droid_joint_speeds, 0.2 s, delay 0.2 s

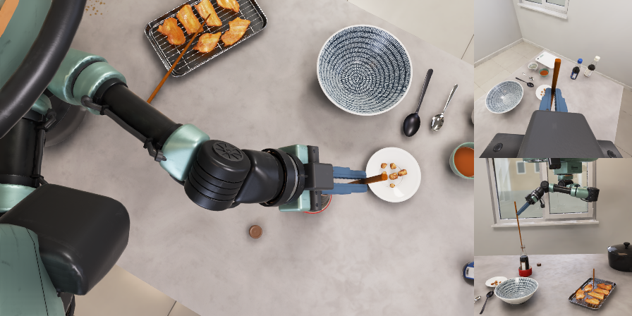R joints -86 79 84 140 -52 -62 -43, 499 35 407, 77 -17 -61, -24 -97 -3, 7. Torso joints 827. Camera 318 14 1019, 4 16 -99, 96 -26 -1

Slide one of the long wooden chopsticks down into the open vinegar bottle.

[-0.19, -0.35, 0.63, -0.12, 0.61, 0.26, 0.11, 1.00, -0.003]
